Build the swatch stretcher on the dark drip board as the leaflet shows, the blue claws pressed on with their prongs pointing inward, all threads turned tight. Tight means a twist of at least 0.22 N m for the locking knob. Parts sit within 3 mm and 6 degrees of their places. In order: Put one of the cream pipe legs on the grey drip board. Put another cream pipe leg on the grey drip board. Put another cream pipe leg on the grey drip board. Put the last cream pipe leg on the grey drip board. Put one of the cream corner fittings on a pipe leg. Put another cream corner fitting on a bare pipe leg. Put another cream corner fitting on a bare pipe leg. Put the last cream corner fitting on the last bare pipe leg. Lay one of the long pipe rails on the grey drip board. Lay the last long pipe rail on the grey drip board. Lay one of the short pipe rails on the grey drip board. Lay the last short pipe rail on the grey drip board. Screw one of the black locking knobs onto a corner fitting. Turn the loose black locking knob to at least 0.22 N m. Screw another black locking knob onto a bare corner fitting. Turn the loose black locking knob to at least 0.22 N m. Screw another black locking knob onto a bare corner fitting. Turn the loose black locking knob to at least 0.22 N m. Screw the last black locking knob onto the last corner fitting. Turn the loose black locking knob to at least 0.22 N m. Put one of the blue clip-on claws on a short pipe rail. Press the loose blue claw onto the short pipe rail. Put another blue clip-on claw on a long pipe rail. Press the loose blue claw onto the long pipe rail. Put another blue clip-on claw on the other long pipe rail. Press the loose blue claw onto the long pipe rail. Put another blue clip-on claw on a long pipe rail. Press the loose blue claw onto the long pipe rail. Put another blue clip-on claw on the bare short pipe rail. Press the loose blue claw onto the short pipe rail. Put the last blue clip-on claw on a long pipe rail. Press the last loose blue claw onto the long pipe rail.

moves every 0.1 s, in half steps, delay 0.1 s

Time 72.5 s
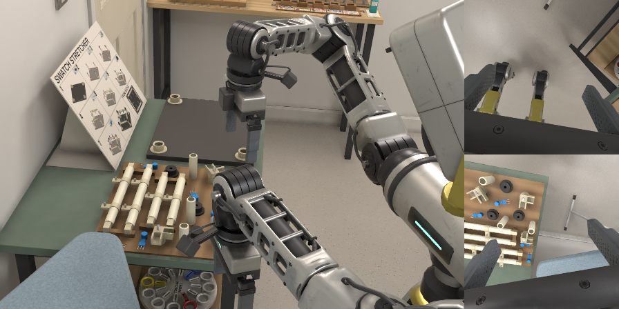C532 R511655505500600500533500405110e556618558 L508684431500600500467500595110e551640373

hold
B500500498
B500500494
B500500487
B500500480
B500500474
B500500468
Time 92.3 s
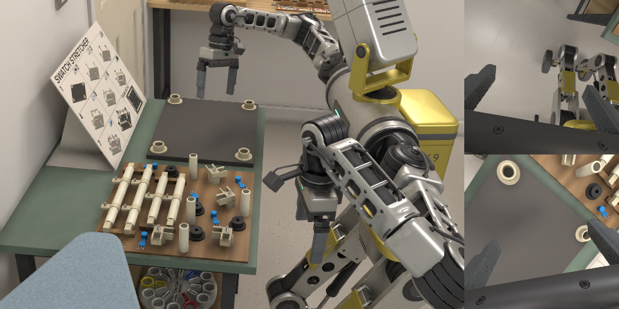C532 R495689620496596473436477427110e555659669 L543678463500600500488500599110e586651412

R489514450505484496500e450498485 Le497506501
R489506453507484500500e451488483
R491504454507484500500e452492482
R492504460510484499500e453492480 Le500500500
R491500466512486500500e458484481 Le500502500
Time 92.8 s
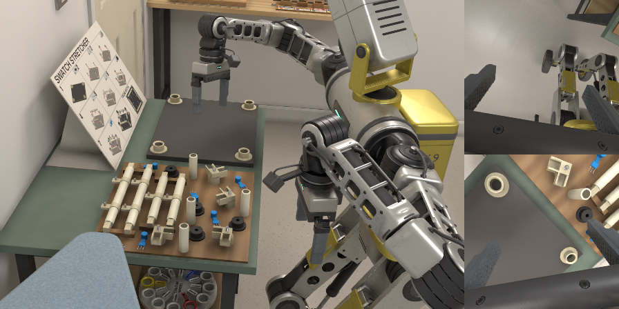C532 R493691607502598478447483417110e542658664 L543678463500600500488500599110e586651412

R492498471512488500500e462484481 Le502502501
R494496475513490501500e464484482
R494496480512490503500e471480482 Le503498499
R495496482512490503500e478478486
R494496487511492502500e477480483
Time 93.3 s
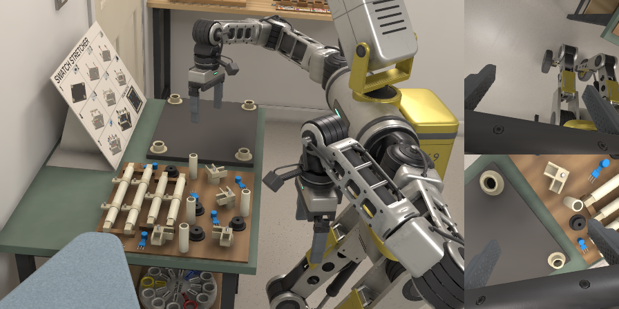C532 R491691600502600491457493410110e533653659 L543678463500600500488500599110e586651412

R496494491511494502500e482482487
R497496493508496503500e488486490
R499496494508496503500
R498498496
R497498498503498502500
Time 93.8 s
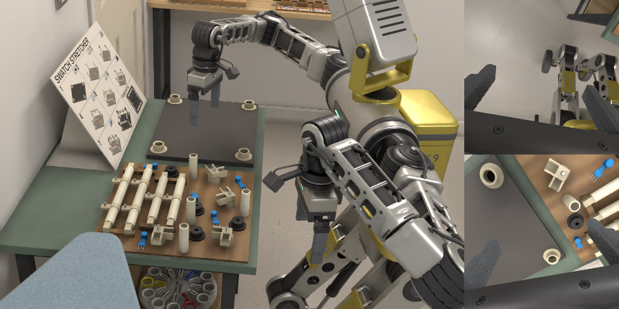C532 R490690598500600499461499408110e530650656 L543678463500600500488500599110e585652412

R498500499502500501500
hold
hold
R496512491500502500460
R492526479500504500460
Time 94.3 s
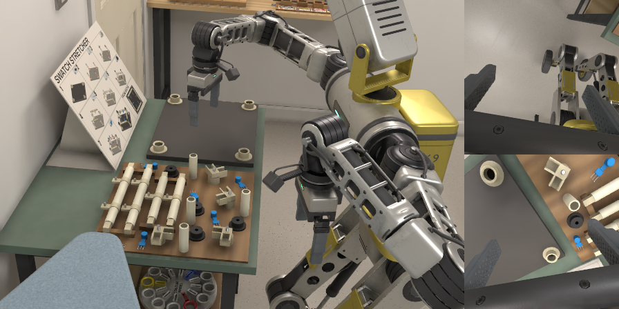C532 R489690597500600500461500408105e529650655 L543678463500600500488500599110e585652412

R486546463500508500460e473506478
R482558453500510500470e466510471
R480560452500510500500e464516468
R483554459500510500500e470514472
R488538471e480512480
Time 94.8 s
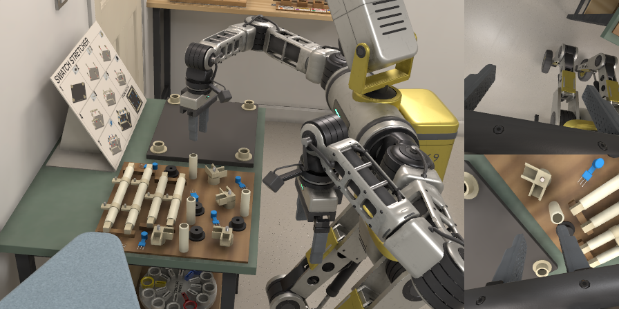C532 R485703587500600500454501411040e520653648 L543678463500600500488500599110e586651412

R493522481
R496510491499502502500
R499504497
hold
hold
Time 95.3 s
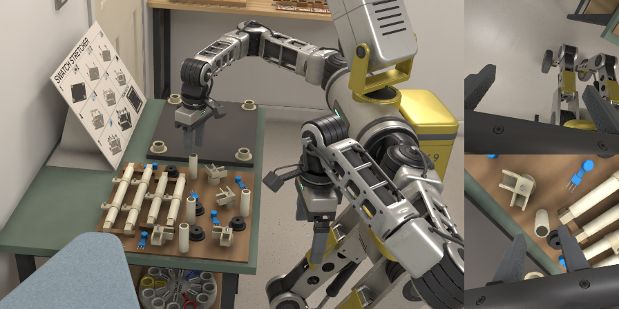C532 R484708583500600500451500413040e519654646 L543678463500600500488500599110e586651412

R500514500
R498528499
R500540500499500497500
R500544500
R500538500
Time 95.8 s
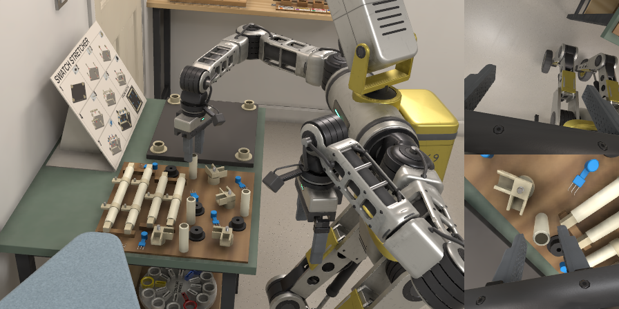C532 R484715583501600500451500413040e519657646 L543678463500600500488500599110e586651412

R500526500
R500512500
R500506500
hold
hold
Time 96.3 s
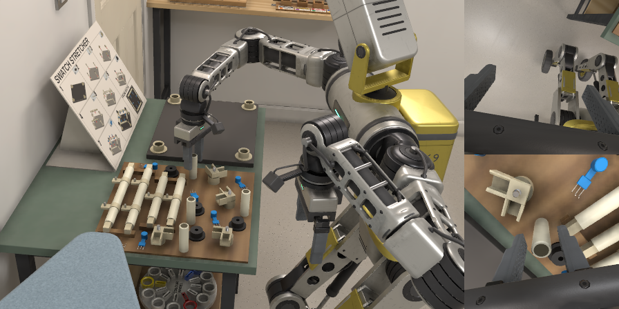C532 R484719583501600500451500413040e519659646 L543678463500600500488500599110e586651412

R500498500500500500460
hold
R500500500
hold
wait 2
R495480504
